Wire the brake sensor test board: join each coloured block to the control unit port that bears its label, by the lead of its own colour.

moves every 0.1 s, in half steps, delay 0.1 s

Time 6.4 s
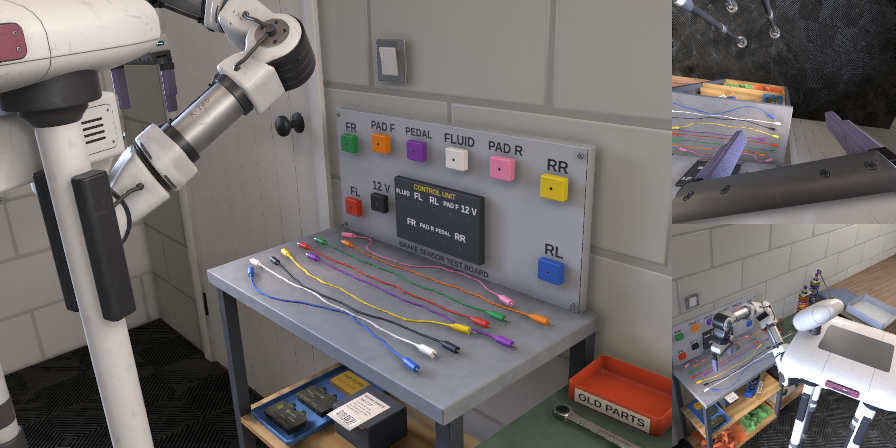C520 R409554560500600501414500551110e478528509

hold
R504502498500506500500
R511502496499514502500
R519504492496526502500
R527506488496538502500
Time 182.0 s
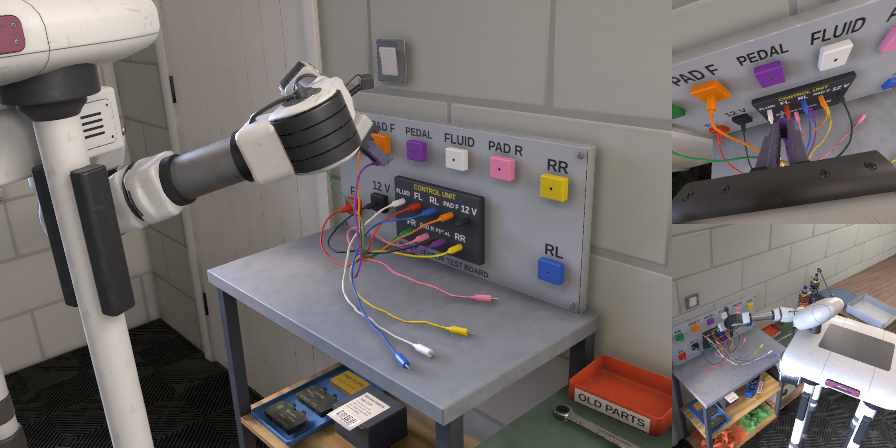C520 R517587569557571542559500419011e491547454

R505500504
R502500501500500500500
R500500500
hold
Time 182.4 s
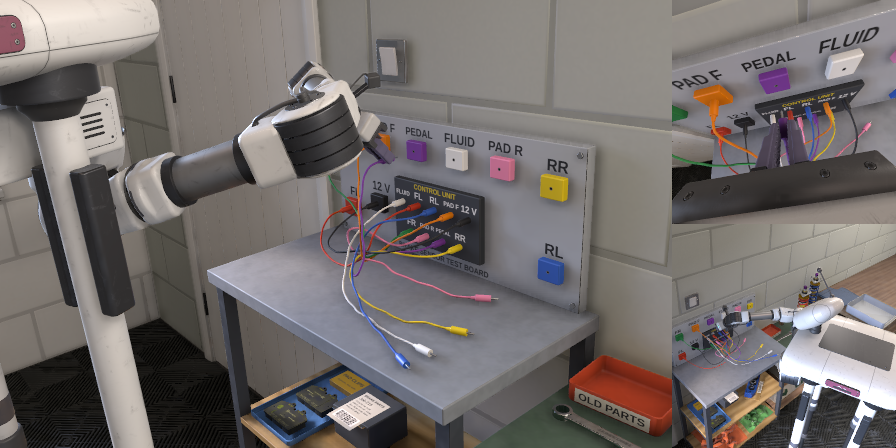C520 R519587571556571544562500421011e491548454

R503500502
R517498514
R528498525
R533498529
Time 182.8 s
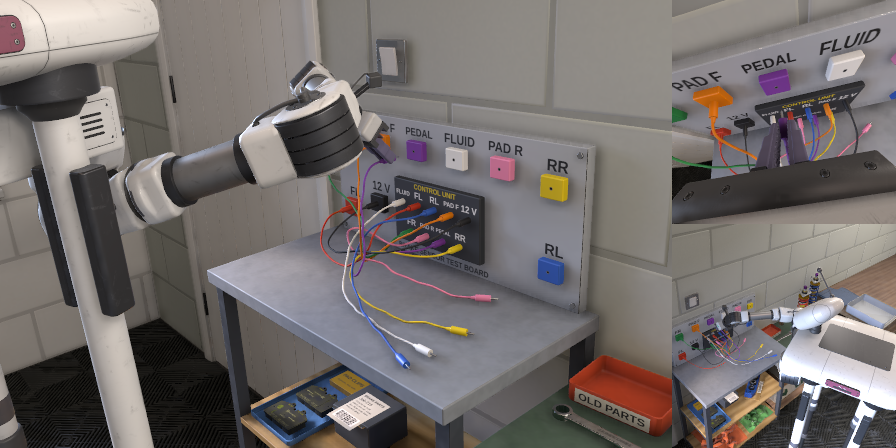C520 R520587572556571544562500421011e492548455

R530500526
R523500519
R517500514
R515498510
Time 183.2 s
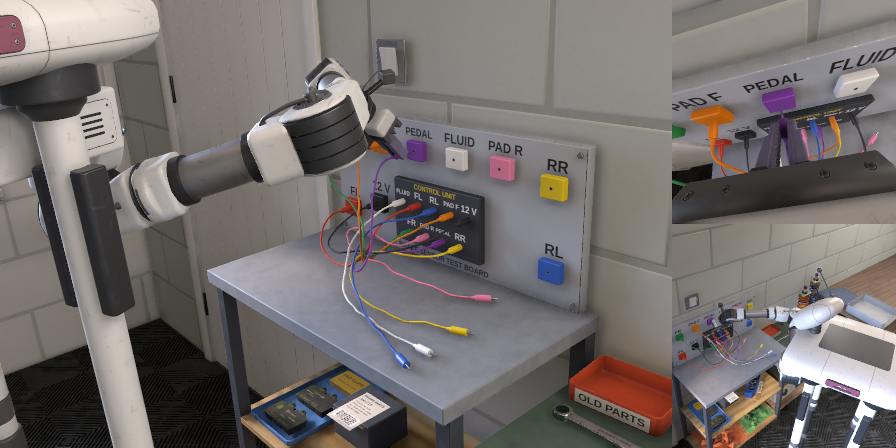C520 R526587578555571544562500421011e493549460

R512500507
R508500506
hold
hold
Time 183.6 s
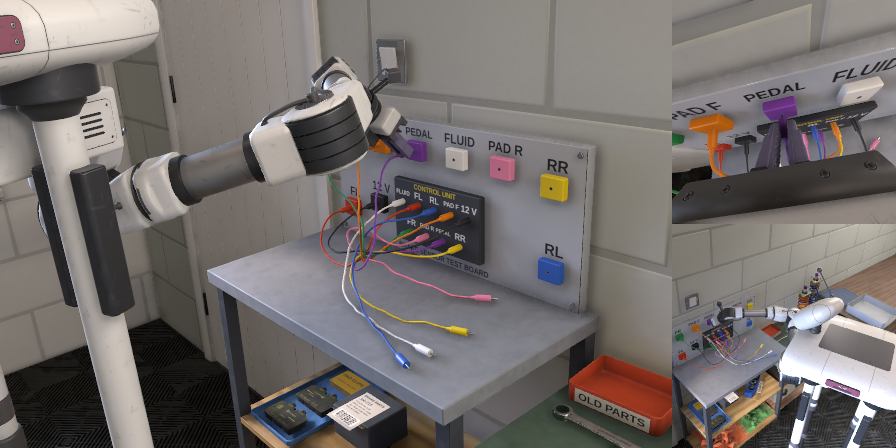C520 R528587579556571544562500421011e494549462

R508500506
R514500511501500498500
R519500515
R519500515502498497500
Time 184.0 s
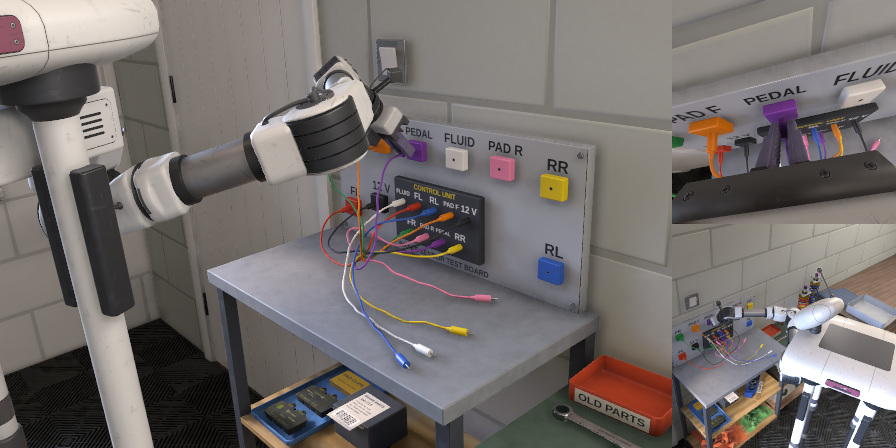C520 R529586580556571544562500421011e494550463

R519500515
hold
hold
R513500510
R506500505504500498500
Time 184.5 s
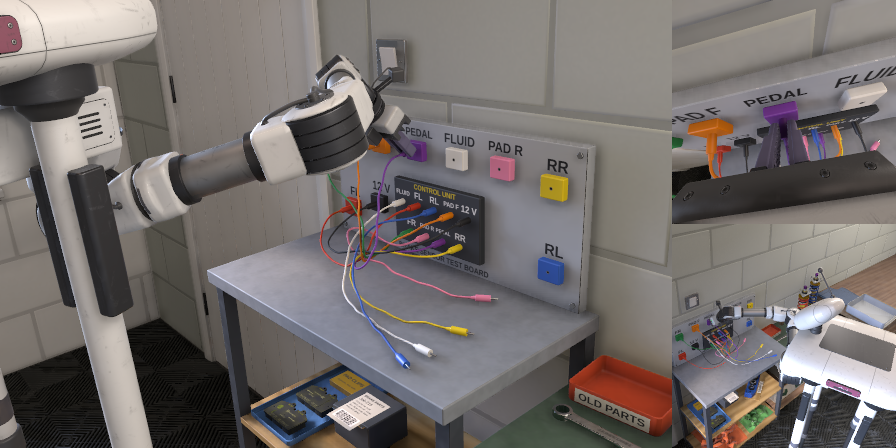C520 R530586580555571543562499422011e494550464

R502500501
R497500498501500498500
R497500498500500500500
hold
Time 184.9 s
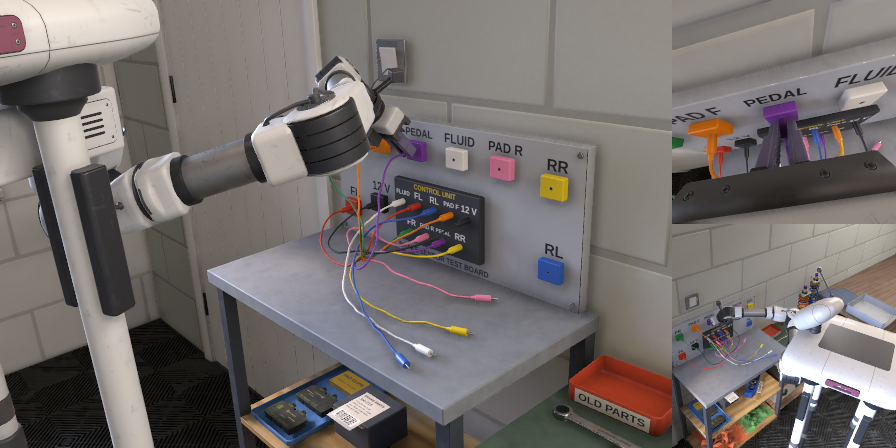C520 R530587580555571544562500422011e494550463

hold
R500500500500500500500
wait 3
R498500499500500500513
hold
hold
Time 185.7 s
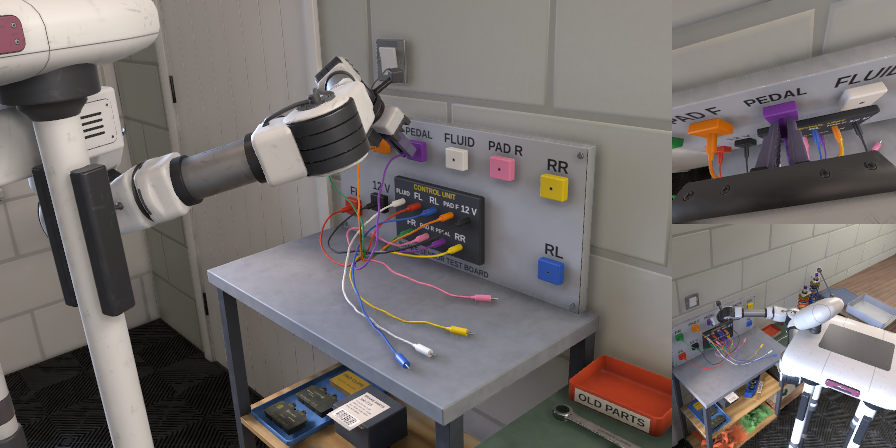C520 R530587580555570544563500422011e494550463

hold
hold
hold
R491484493
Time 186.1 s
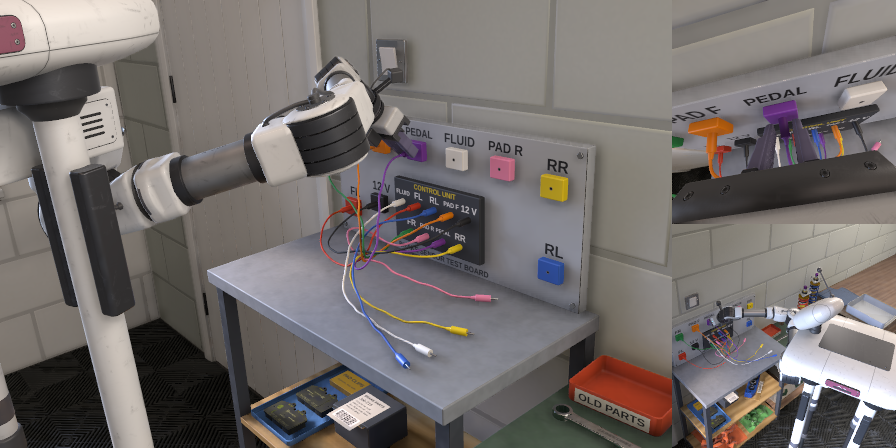C520 R530587580555570544563500422024e494550463

R481466482500502500500
R473450466500508500500
R470446451499516502500
R479460437499526502500e481478472
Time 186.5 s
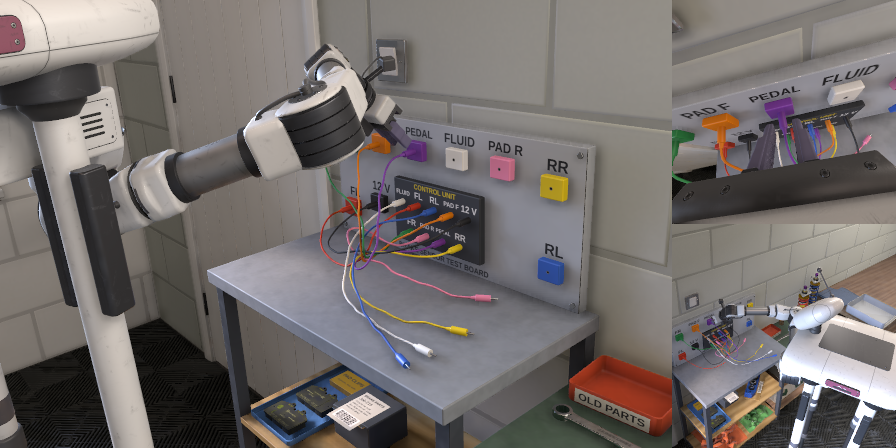C520 R525579575557570542560500420024e492546460

R489478430500536500500e492504478
R497492426500540500500e495506481
R500494426500542500500e491488483
R499498425500542500500
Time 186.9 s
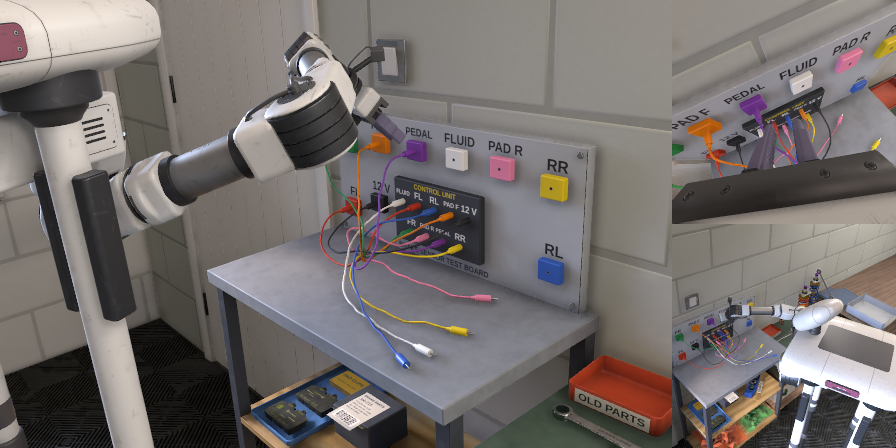C520 R523575562564571529541500409024e490544454

R497498426498542499500
R496498428497542500500
R496498428499542502500
R496500428500540500500
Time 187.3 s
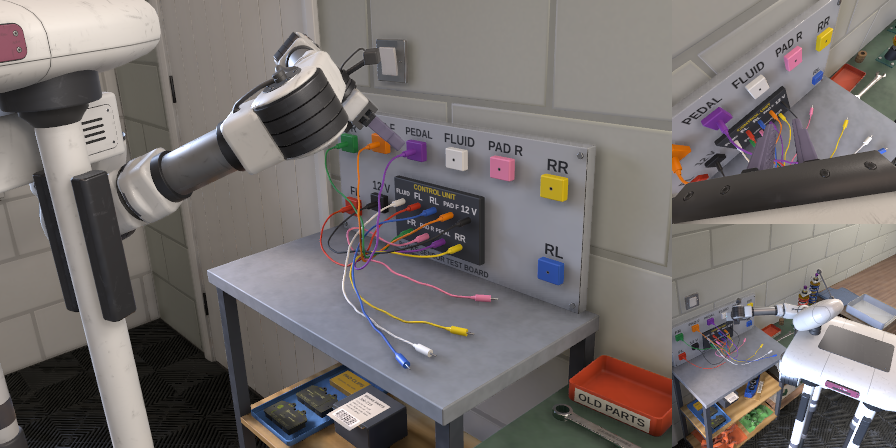C520 R523574547570570509512500401024e487540451

R494506427500540500500
R494516427499540502500e498508486
R494524427499542502500e503516487
R493538428499542502500
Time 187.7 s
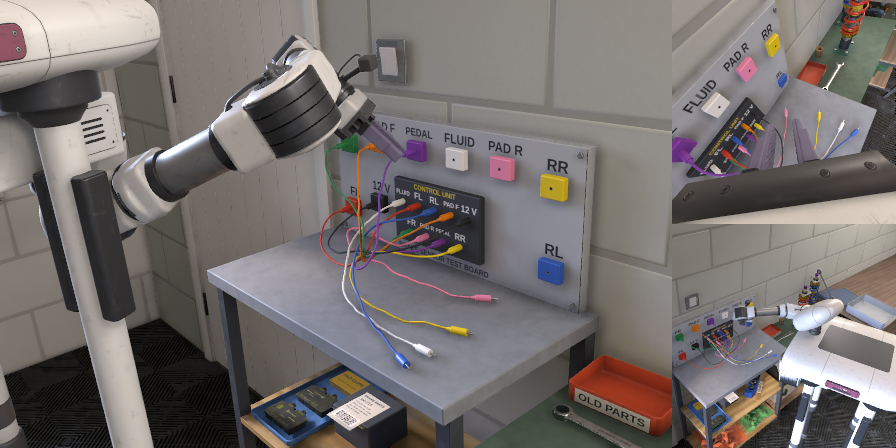C520 R522576530569571486480500402024e485538447

R493550428498540499500
R492564433498538499500e494500485
R491574437499536502500e492492488
R492580443499532502500
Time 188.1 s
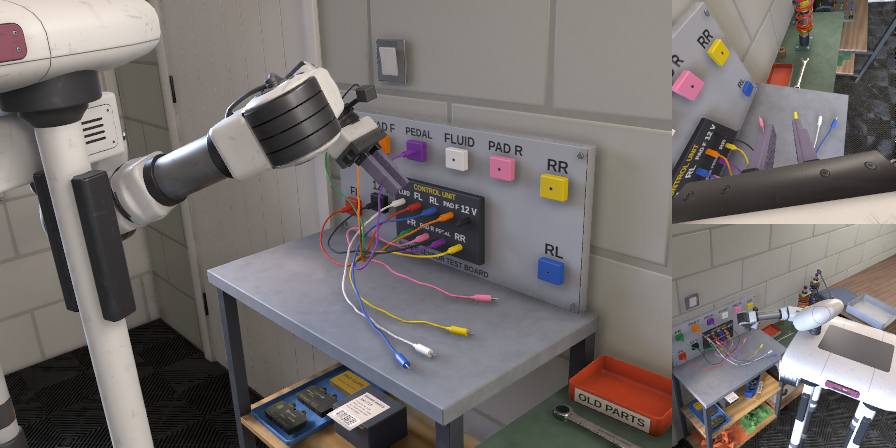C520 R521586517564570469456500410024e485541444

R493586451500528500500
R494590459500524500500e511528496
R493590464500522500500e510524500
R495588465500520500500e512530502
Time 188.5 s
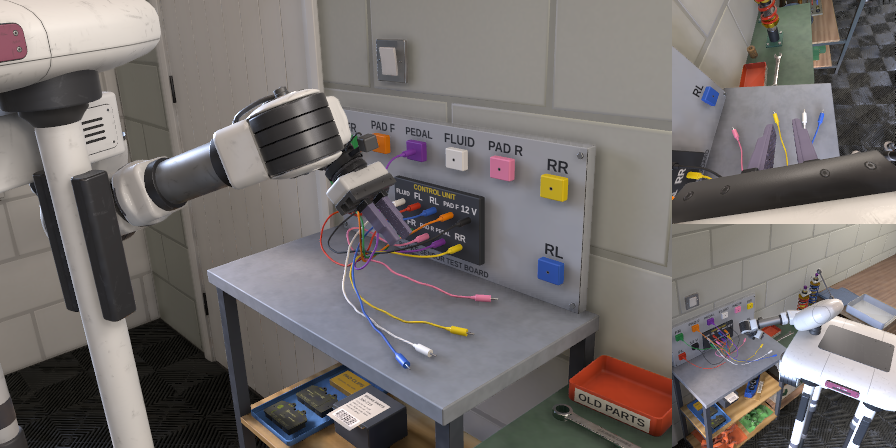C520 R519606505555570455436500423024e486544442

R495590465500520500500e509516507
R495588465500520500500e509516507
R493582467502520501500e510530503
R494566475500516503500
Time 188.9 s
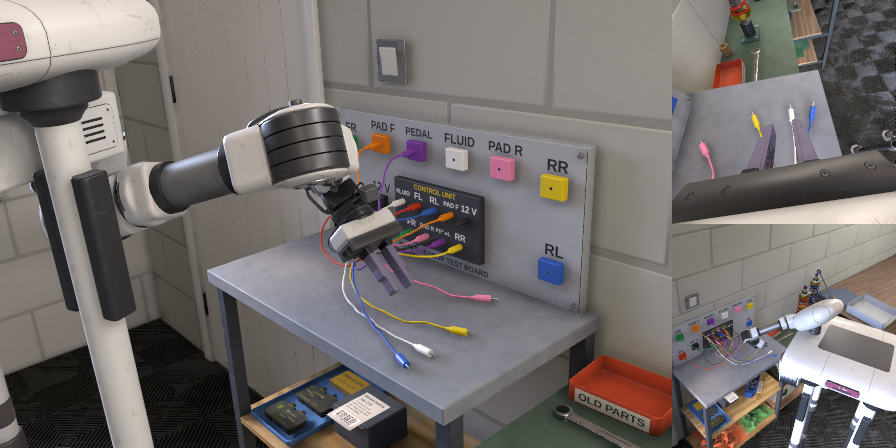C520 R518624497548570447425500433024e488549443

R497544485500510500500
R498522493500504500500
hold
hold
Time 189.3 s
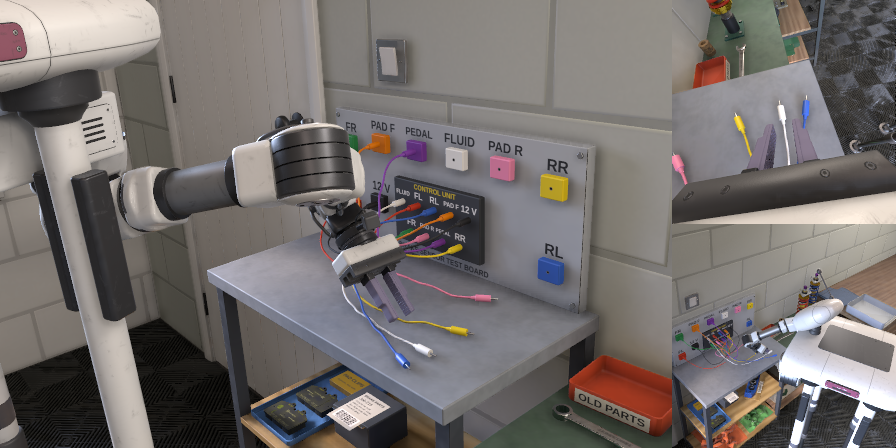C520 R518632494544571444421500438024e489554444

hold
R509508489
R519516479
R526524470500498500500
R531530468
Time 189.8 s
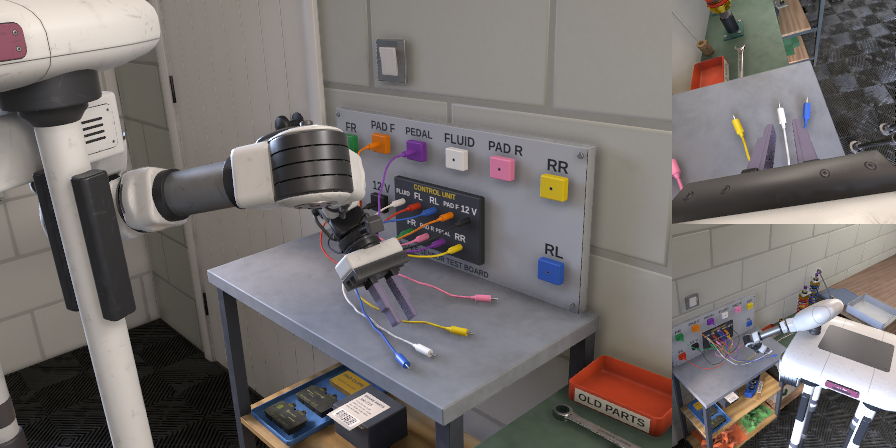C520 R520634492544571444421500438024e489555442

R525532472500498500500
R517534482500498500500
R509530492
R502524497
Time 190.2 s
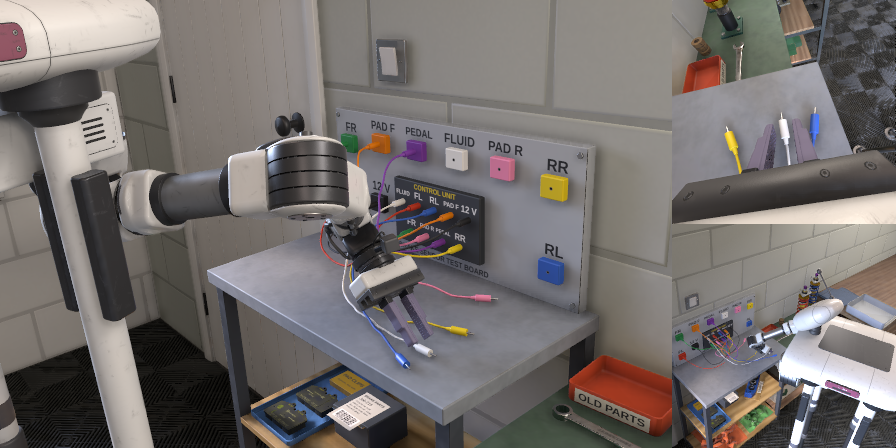C520 R525641487544571445422500437024e488557439

R500512500
hold
hold
R500504500500500500476
hold
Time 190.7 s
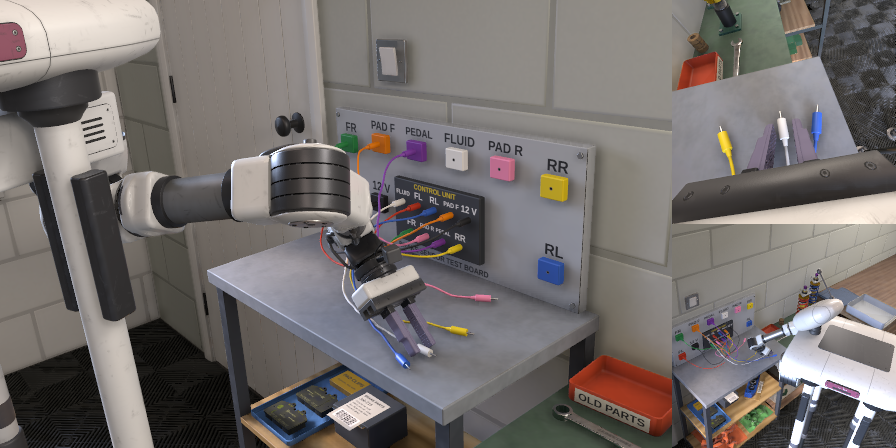C520 R525644486545571445422500437024e488559439

R500506500
hold
hold
hold
hold
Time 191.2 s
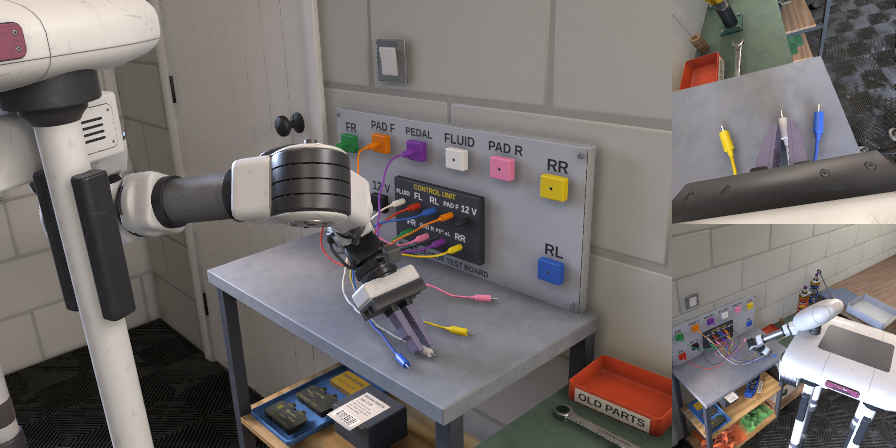C520 R525644486545570445423501437011e489559439

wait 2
R498488499500498503500
R499466502500496503500
R503440515500486500500
R508424529500476500500
R512414540500468500500
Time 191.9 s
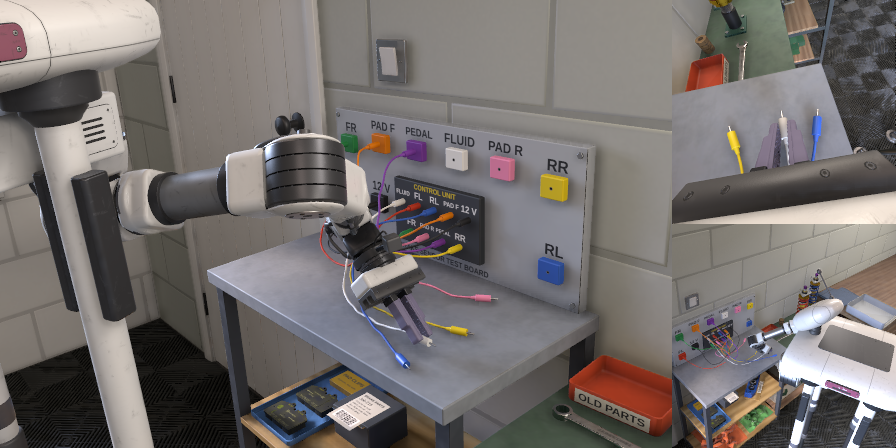C520 R525637488547571447425500433011e487555438

R514410544500464500500e476446489
R512410546501462498500e477474477
R511414547501462498500e480488474
R510424549500462500500e487506474
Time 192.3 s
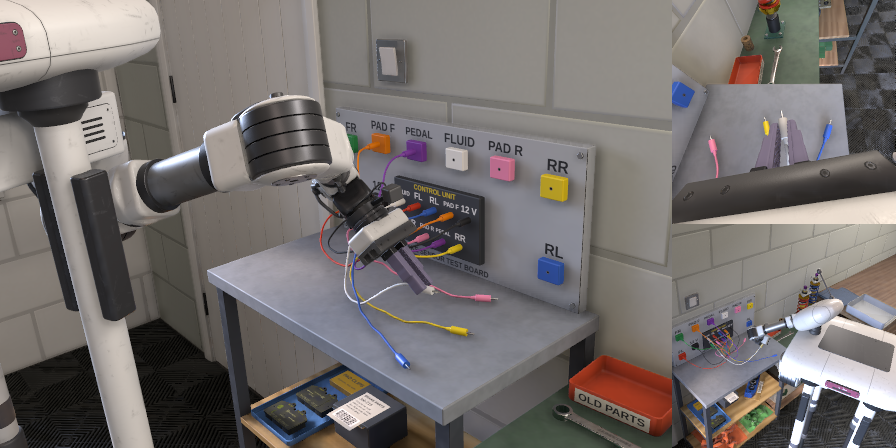C520 R527621495557571459442500419011e482545435

R506432551500460500500e487504477
R503442551500460500500e488496486
R502450552501462498500e494506488
R500460554501462498500e502524488
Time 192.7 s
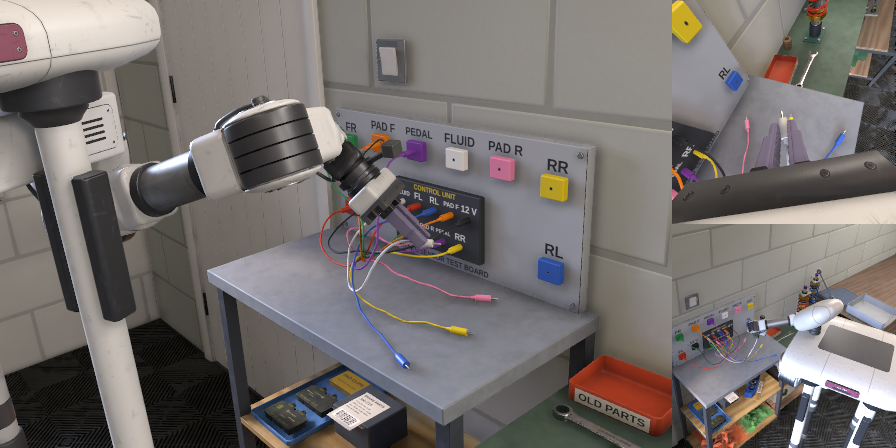C520 R529604507567571479470500405011e479544431

R499466556500460500500e502520491
R498470557500460500500
R495474557501462498500
R492478558501462498500
